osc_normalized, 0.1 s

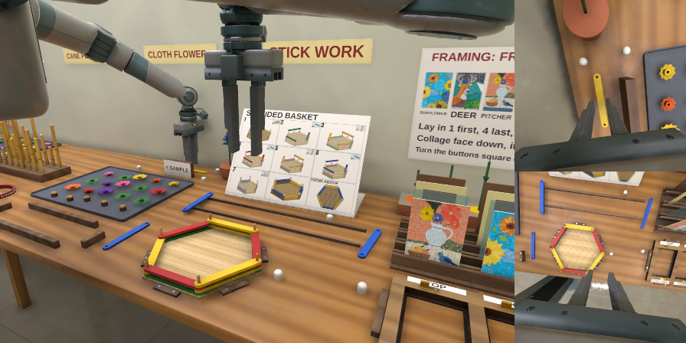R 405 -197 282, 0 0 -100, 39 -92 0, 36. L 651 499 39, 0 0 -100, -92 -40 0, 27. Base. Camera 50 -682 440, 59 74 -32, 78 -62 -1

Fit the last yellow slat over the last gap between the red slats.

[0.000, 0.000, 0.000, 0.000, 0.000, 0.000, 0.44, -0.002, 0.001, -0.036, 0.000, 0.000, 0.000, 0.58, 0.000, 0.000, 0.000]
